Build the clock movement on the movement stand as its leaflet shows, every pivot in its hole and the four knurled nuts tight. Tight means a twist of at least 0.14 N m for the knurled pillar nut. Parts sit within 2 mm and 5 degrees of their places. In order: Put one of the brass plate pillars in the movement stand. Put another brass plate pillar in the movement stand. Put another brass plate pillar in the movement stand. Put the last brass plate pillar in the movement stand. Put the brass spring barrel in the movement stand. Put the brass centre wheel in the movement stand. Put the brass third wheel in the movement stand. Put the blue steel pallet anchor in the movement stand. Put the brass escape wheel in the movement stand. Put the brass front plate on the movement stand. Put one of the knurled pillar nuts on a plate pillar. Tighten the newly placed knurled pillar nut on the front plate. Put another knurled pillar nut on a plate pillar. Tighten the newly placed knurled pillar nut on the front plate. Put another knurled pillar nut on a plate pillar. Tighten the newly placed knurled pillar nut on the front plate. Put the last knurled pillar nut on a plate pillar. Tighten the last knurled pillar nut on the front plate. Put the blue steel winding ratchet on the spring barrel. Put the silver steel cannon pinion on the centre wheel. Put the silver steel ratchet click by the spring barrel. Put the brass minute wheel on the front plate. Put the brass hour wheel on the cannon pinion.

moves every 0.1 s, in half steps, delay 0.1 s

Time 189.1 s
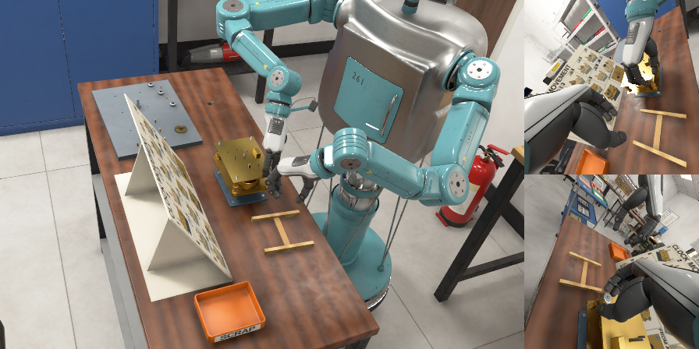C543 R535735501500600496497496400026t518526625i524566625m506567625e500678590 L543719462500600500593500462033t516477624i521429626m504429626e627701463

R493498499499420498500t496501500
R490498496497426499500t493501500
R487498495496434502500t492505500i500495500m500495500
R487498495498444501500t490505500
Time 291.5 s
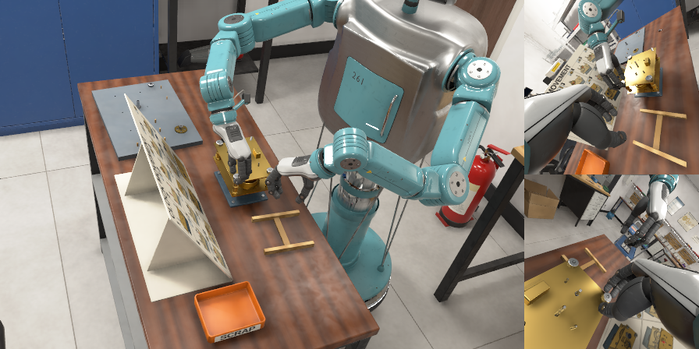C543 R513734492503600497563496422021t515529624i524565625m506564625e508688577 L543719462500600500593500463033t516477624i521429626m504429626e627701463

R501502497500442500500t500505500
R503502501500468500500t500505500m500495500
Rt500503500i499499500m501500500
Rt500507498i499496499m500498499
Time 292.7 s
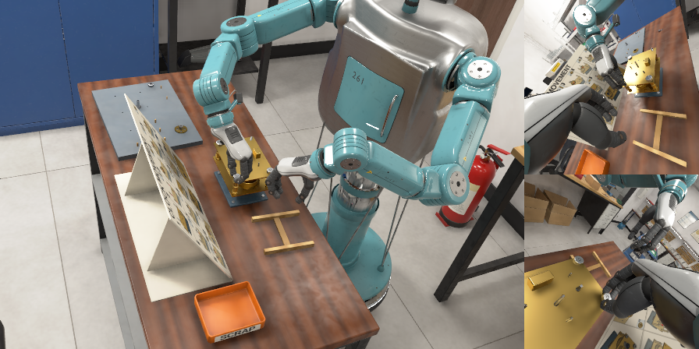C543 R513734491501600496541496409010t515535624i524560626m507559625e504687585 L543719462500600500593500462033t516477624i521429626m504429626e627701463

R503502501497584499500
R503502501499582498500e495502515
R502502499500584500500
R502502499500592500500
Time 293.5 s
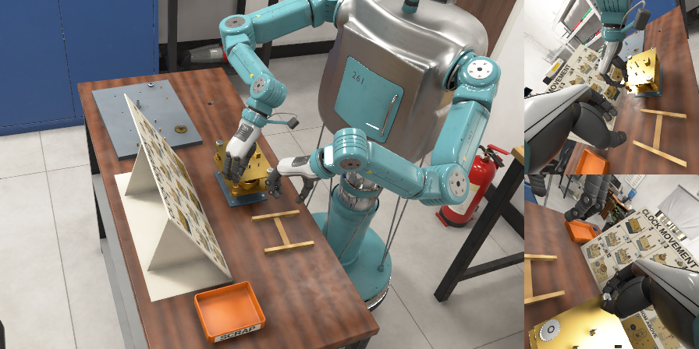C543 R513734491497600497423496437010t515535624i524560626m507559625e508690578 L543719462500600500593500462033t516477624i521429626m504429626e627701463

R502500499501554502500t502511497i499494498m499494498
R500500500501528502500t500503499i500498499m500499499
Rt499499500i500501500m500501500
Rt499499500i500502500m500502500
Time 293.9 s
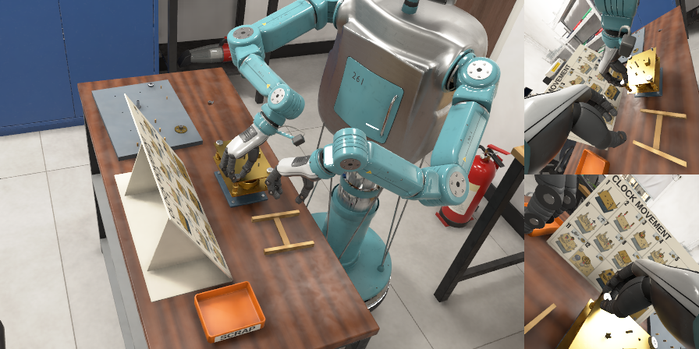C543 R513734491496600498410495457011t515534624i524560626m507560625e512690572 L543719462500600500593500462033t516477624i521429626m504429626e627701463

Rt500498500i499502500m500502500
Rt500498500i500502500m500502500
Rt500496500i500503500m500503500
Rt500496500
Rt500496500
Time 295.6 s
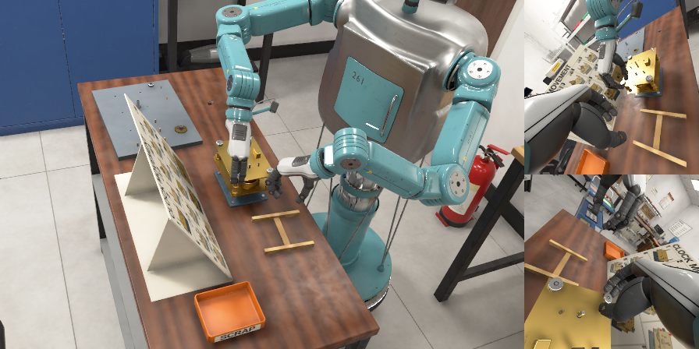C543 R513734492500600496511496401021t515529624i524565626m506564625e502685589 L543719462500600500593500463033t516477624i521429626m504429626e627701463

R497502497499418498500
R497502497500410500500
R499502498500412500500t500505500i500494500m500495500
R501502497499428498500t501505500
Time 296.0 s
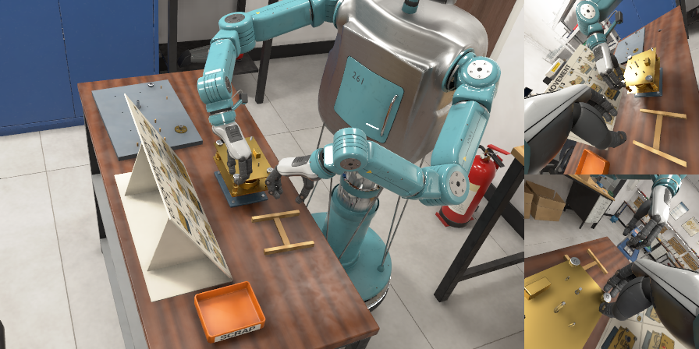C543 R512734491503600497567496426020t514530625i524565626m506564625e508686576 L543719462500600500593500463033t516477624i521429626m504429626e627701463

R501502497500450500500t501505500i499493500m500495500
R500502500500474500500t501502499i499497499m500499499
Rt500509497i499495498m500497498
Rt500516495i499492497m499494497
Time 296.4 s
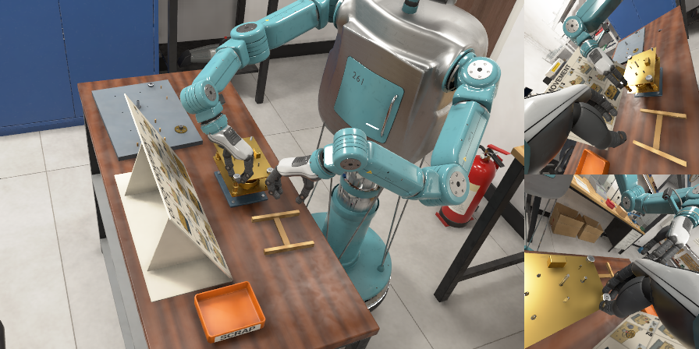C543 R513734491505600497586494449013t516533625i524560626m506561625e514684567 L543719462500600500593500463033t516477624i521429626m504429626e627701463

Rt501518494i498491497m499492497
R500502500501508502500i498490497
R500502500501526502500t501515495
R501502502500550500500t501511496i499492497m500495498e456512568
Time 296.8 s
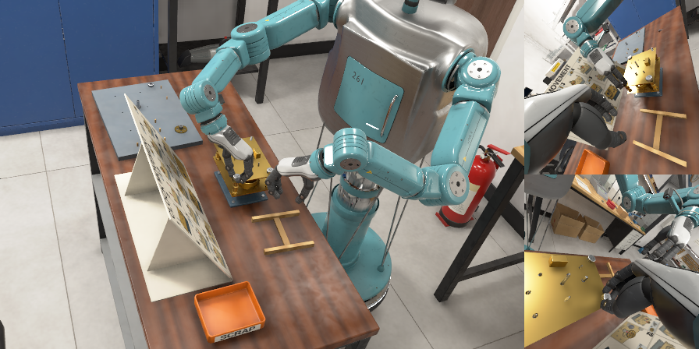C543 R513734491504600497584495445009t515535624i524560626m506559625e512686570 L543719462500600500593500462033t516477624i521429626m504429626e627701463

R501500502500574500500t502513496i498492497
R501500502499588498500t503515495i498492497m500494498
R501500502499588498500t503517494i498491497m500493497
R503500501499582498500
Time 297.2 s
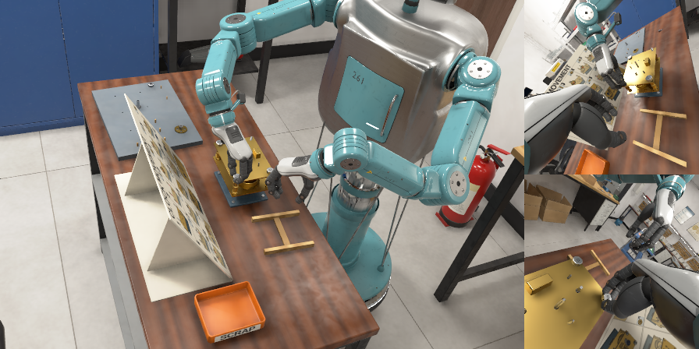C543 R513734492502600496543496410008t513536624i524559625m506559625e503685586 L543719462500600500593500462033t516477624i521429626m504429626e627701463

R502502499498580501500e492508527
R502500499497584499500
R502500499499590498500
R501500497500594500500t505516495i497491497
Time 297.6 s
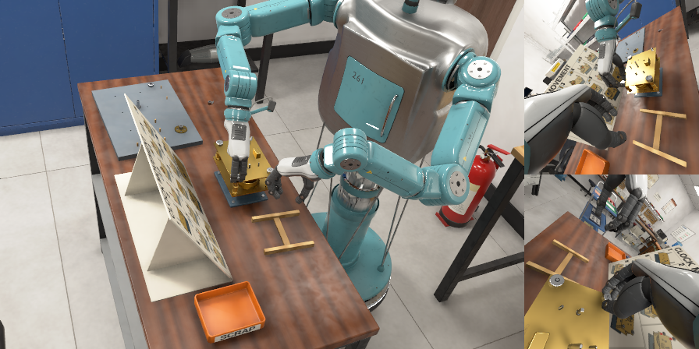C543 R513734492499600495485495401008t513536624i525559625m506559625e502687589 L543719462500600500593500462033t516477624i521429626m504429626e627701463

R501500497500598500500
R499500498500600500500
R499500498500590500500
R499500498501570502500
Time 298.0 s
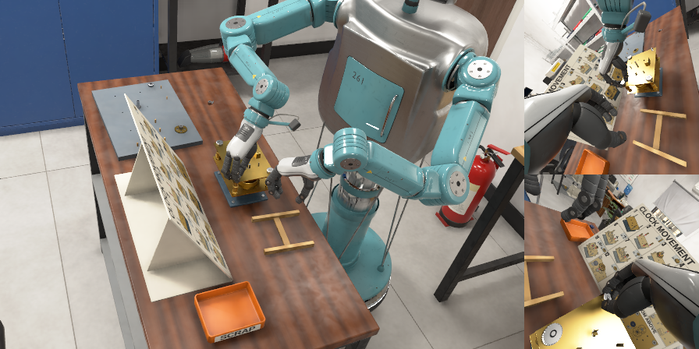C543 R514734491497600497425495434008t513536624i524559626m506559625e509691577 L543719462500600500593500463033t516477624i521429626m504429626e627701463

R500500500501546502500t503509497i499495498m500496498
Rt500501500i500501500m500499500
Rt500499500m500501500
Rt500498500i500502500m500502500
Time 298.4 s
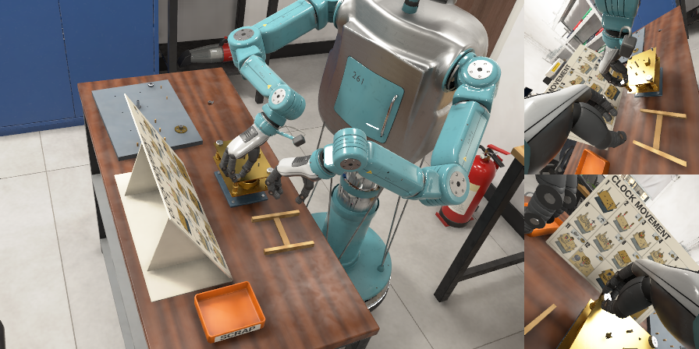C543 R514734491495600497410495457011t513534624i524560626m506560625e512691572 L543719462500600500593500462033t516477624i521429626m504429626e627701463

Rt500498500i500502500m500502500
Rt500498500i500502500m500503500
Rt500496500i500504500m500503500
Rt500496500i500503500m500502500
Rt500496500
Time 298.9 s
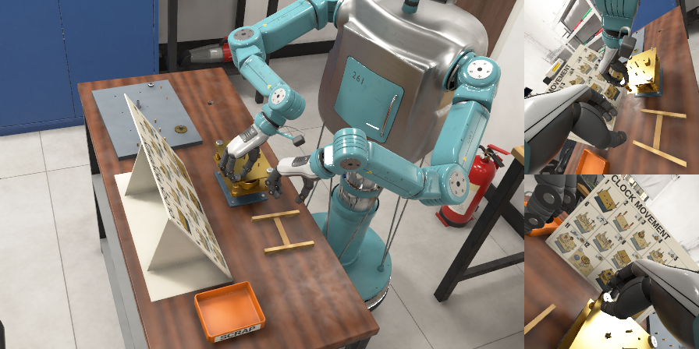C543 R514734491495600498410495457019t513531624i524565626m506564625e512691572 L543719462500600500593500462033t516477624i521429626m504429626e627701463

hold
R500502500500490500500t501497500
R500502500500472500500
R498502501500446500500e469492545
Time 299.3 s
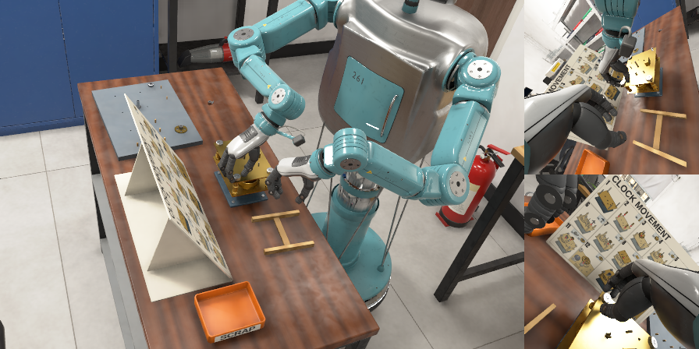C543 R514734491495600497414495449021t514528624i524565626m506564625e511691574 L543719462500600500593500462033t516477624i521429626m504429626e627701463

R498502501500420500500t500499500
R497502503500406500500
R497502503500402500500t498500500
R496502502499406498500
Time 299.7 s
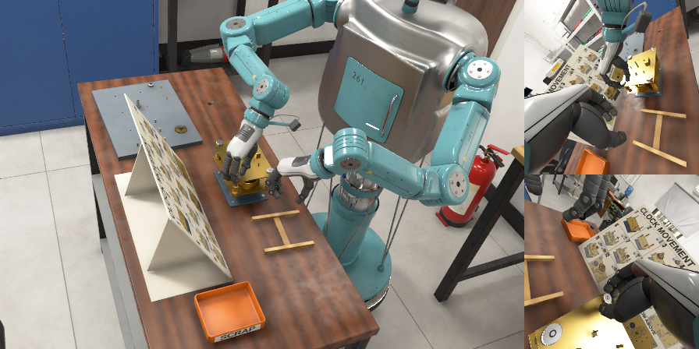C543 R514734492497600496461495408021t514529624i524565626m506564625e503689587 L543719462500600500593500462033t516477624i521429626m504429626e627701463

R496502500499412498500e486476523
R496500500499416498500
R494500500500418500500t498500501
R497500499497416499500
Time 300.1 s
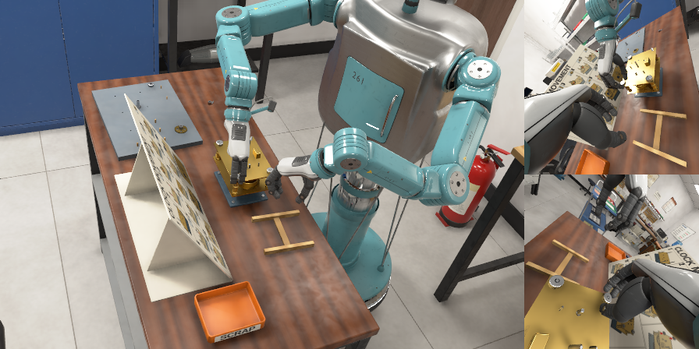C543 R513734492501600496522496403021t513529624i524565626m506564625e502686588 L543719462500600500593500463033t516477624i521429626m504429626e627701463

R497502499499412498500
R497502497500406500500t502501500i499497499m501499500
R498502496500416500500t502505500i499494500m501495500
R501502497500436500500t502505500
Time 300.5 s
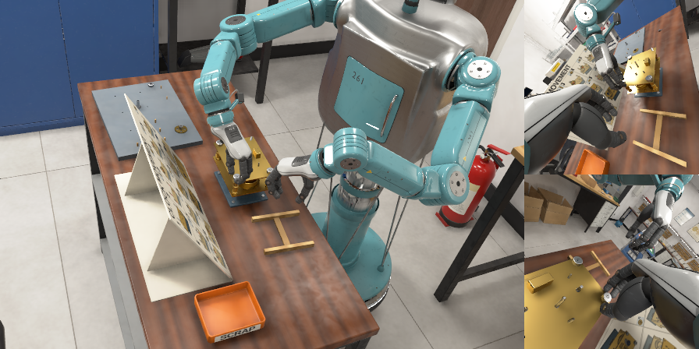C543 R512734491504600497571495430019t514530624i524564625m506563625e510686574 L543719462500600500593500463033t516477624i521429626m504429626e627701463

R503502501500462500500t501505500i500501500m500495500
R501502502500484500500t501501500i500497499m500499500
R500502500501496502500t501508497i499494498m500497498
R500502500t501514495i499491498m499493497
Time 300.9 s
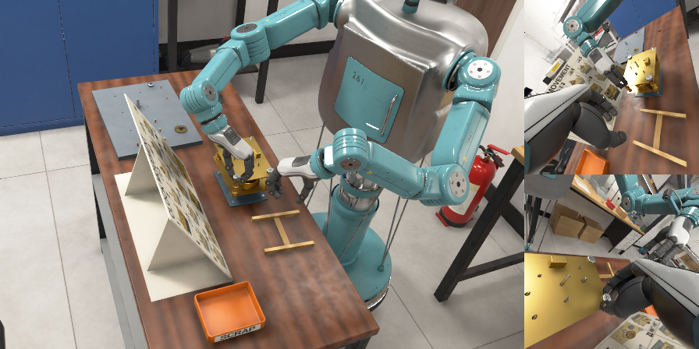C543 R513734491505600497586494449013t515533625i524561625m507560626e514684567 L543719462500600500593500462033t516477624i521429626m504429626e627701463

Rt502519493i498490497m499491496
R501500502500500500500t503524490i498488495m499489494
R500500500t503525490i498487495m500489494
R500500500500510500500m500488494
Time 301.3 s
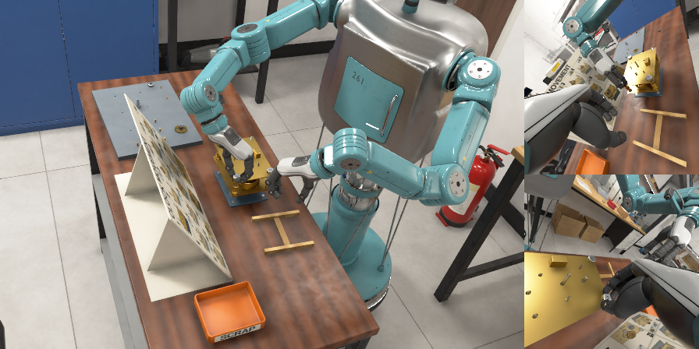C543 R513734491504600497586495449008t514535624i524559625m506559625e514685567 L543719462500600500593500462033t516477624i521429626m504429626e627701463

R500500500500522500500
R501500502500538500500e464510554
R501500502500554500500
R501500502500562500500
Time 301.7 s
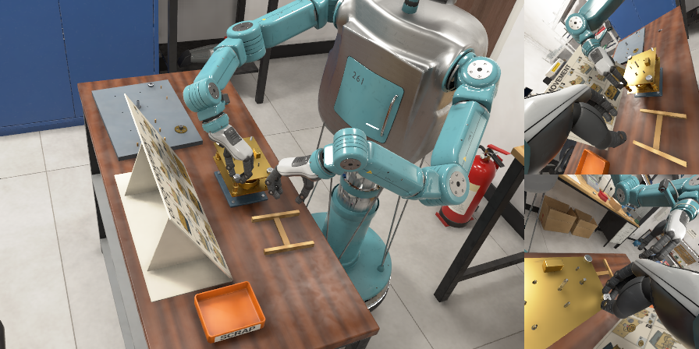C543 R513734491503600497574496433008t514535624i525558625m507559625e508687577 L543719462500600501593500462033t516477624i521429626m504429626e627701463

R501500502499564498500
R501500502499564498500
R501500502499564498500
R503500501500564500500e485478528
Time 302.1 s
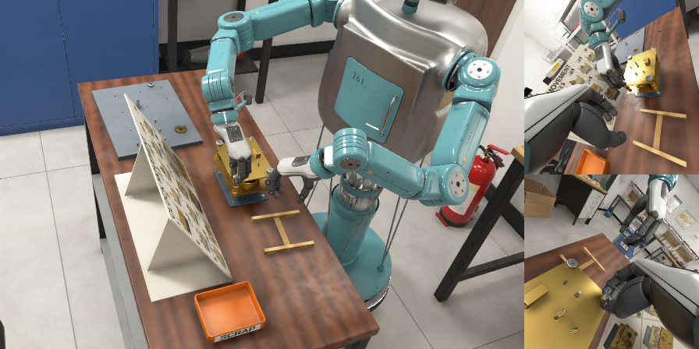C543 R513734491502600495530495405008t514536624i525558625m507559625e502686587 L543719462500600501593500462033t516477624i521429626m504429626e627701463

R502500499500564500500t505525490
R500500500500564500500
R500500500500564500500
R502500499500566500500
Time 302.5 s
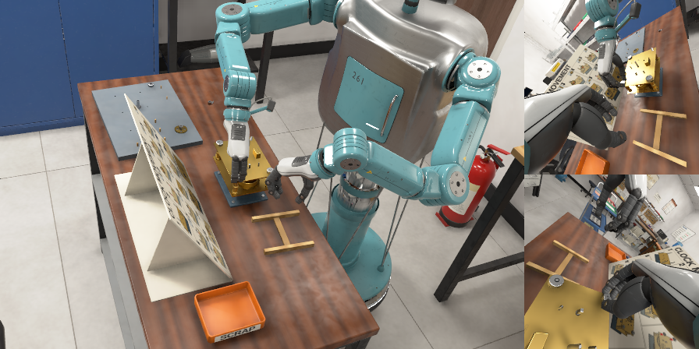C543 R513734492499600495490495401008t514536624i525558625m507560625e501683589 L543719462500600500593500463033t516477624i521429626m504429626e627701463

R502500499500566500500
R499500498500566500500
R499500498500564500500t508524490m498486494
R500500500500556500500
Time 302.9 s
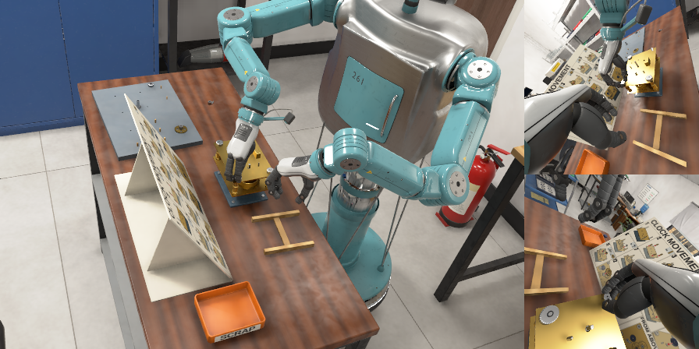C543 R514734491497600496446495416008t511536624i525558625m507560625e504686583 L543719462500600500593500463033t516477624i521429626m504429626e627701463

R500500500500542500500e516500470
R501500497500526500500t510524490i496487495m500490495
hold
hold
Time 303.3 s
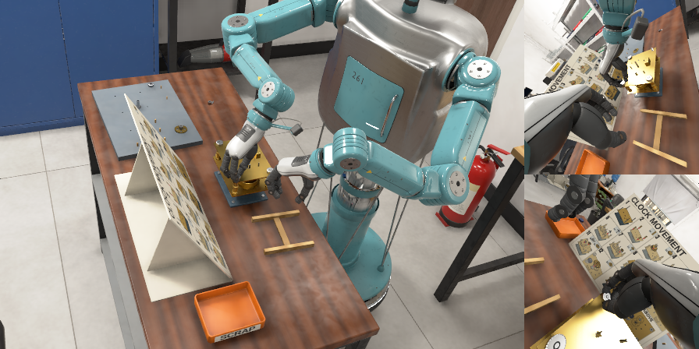C543 R513734492496600497425495434006t511536623i525559625m505556624e507686578 L543719462500600500593500462033t516477624i521429626m504429626e627701463

Rt510522491m500492496
Rt505510497i498494498m500496498
Rt500499500i501500500m500501500
Ri500501500
Rt500499500i500502500m500502500
Rt501499500i500503500m500502500
Rt501497500i500504500m500504500
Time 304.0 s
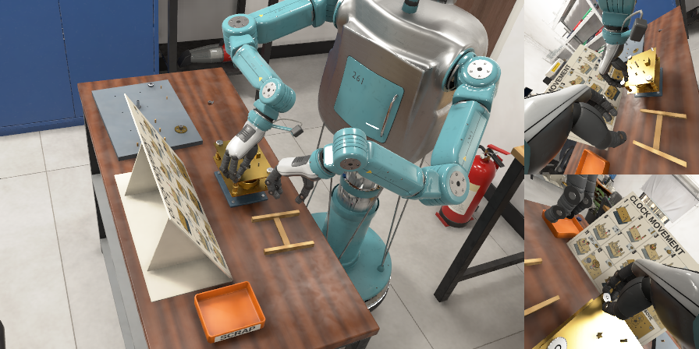C543 R513734491496600497425495434012t510533624i525561625m505559624e507686578 L543719462500600500593500462033t516477624i521429626m504429626e627701463

R500500500t503493500i499506500m500508500
Rt505492500i499504500m501509500
Rt504495501m501505501
hold
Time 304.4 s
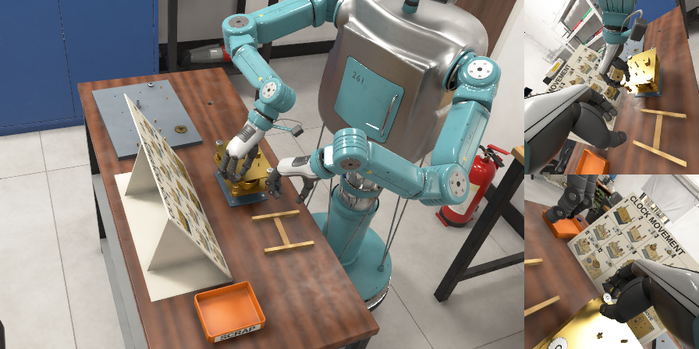C543 R513734491496600497425495434026t514526624i524566625m506568625e507686578 L543719462500600500593500463033t516477624i521429626m504429626e627701463

Rt501500501
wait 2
R500502500500480500500t501500500
R500502500500458500500
R498502501500436500500
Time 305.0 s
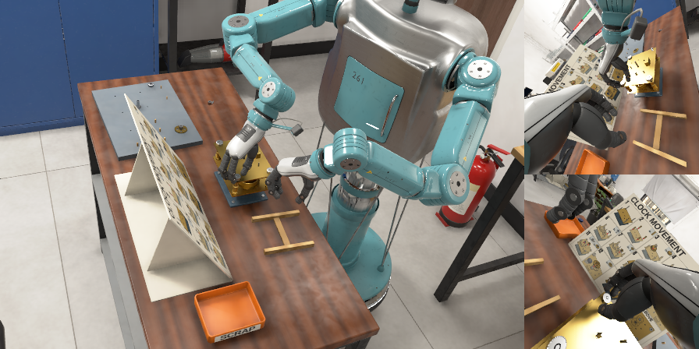C543 R514734491497600497436495423025t516527625i524567625m506567625e505686581 L543719462500600500593500463033t516477624i521429626m504429626e627701463

R499504503500418500500e475486549
R497504503500410500500t499500500
R496504502499410498500
R494502500499414498500t498499500e496488506
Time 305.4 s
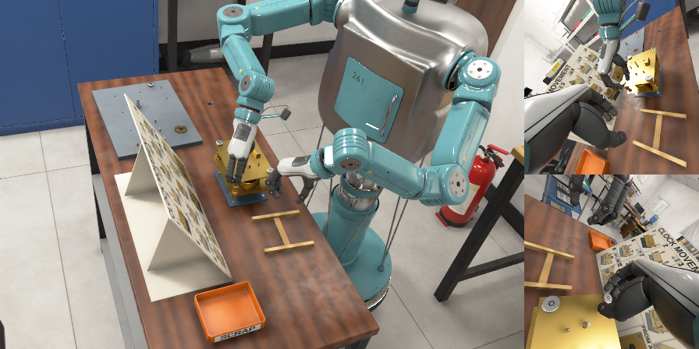C543 R514734492499600496484496401024t517528624i524567625m506567625e501683589 L543719462500600500593500462033t516477624i521429626m504429626e627701463

R494502500500420500500t497498500
R497502497497428499500t498504500i500495500m500494500
R499502498497440499500t499504500m500490500
R500502500497458499500t500504500i500495500m500495500
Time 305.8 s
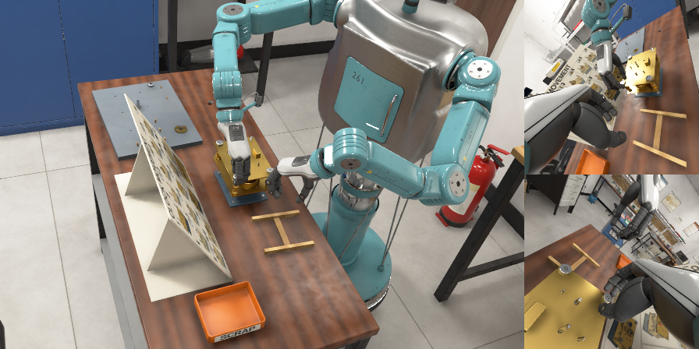C543 R513734491502600495543495410017t515530624i524563625m506562626e503684585 L543719462500600500593500463033t516477624i521429626m504429626e627701463

Rt500504500i500495500m500495500
Ri500495500m500500499
R500502500t500504500
Rt500503499i499498499m500497499
